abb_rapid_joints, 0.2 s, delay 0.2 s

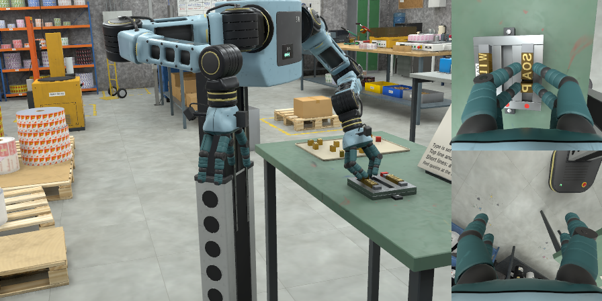R joints 91 147 -102 138 -99 83 82, 151 -482 1070, 0 0 -100, 0 100 0, 112, tips 19 -66 131, 19 66 131, -19 66 131, -19 -66 131. L joints 28 47 -82 127 14 -68 126, 323 74 916, 37 -23 -90, -73 -68 -13, 15, tips 19 16 131, 19 -15 131, -19 -16 131, -19 16 131. Torso joints 857. Base. Camera 627 -1361 1369, -46 85 -25, 88 46 -4
T_ROB_R: MoveAbsJ [90.9,146.6,-102.5,137.7,-99.5,82.6,81.8], vmax, fine, tool0;
T_ROB_R: g_MoveTo 111.7;
T_ROB_R: Set_thumb [18.6,-65.9,131.1];
T_ROB_R: Set_index [18.6,65.8,131.2];
T_ROB_R: Set_middle [-18.6,65.7,131.2];
T_ROB_R: Set_ring [-18.6,-65.8,131.2];
T_ROB_L: MoveAbsJ [28.2,47.3,-81.6,127.5,14.1,-68.2,125.9], vmax, fine, tool0;
T_ROB_L: g_MoveTo 14.8;
T_ROB_L: Set_thumb [18.5,15.7,131.1];
T_ROB_L: Set_index [18.6,-15.4,131.0];
T_ROB_L: Set_middle [-18.6,-16.2,131.2];
T_ROB_L: Set_ring [-18.6,16.2,131.1];
Set_torso [856.6];
Set_base [0.0,0.0,0.0];

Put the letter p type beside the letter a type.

T_ROB_R: Set_thumb [18.6,-65.8,131.2];
T_ROB_R: Set_index [18.6,65.7,131.2];
T_ROB_R: Set_ring [-18.6,-65.7,131.2];
T_ROB_L: MoveAbsJ [28.8,48.7,-80.0,125.3,21.1,-62.4,123.9], vmax, fine, tool0;
T_ROB_L: g_MoveTo 15.2;
T_ROB_L: Set_thumb [18.5,15.5,131.5];
T_ROB_L: Set_index [18.6,-15.1,131.7];
T_ROB_L: Set_middle [-18.6,-4.2,127.2];
T_ROB_L: Set_ring [-18.6,4.3,127.1];
Set_base [-0.1,-0.1,0.0];
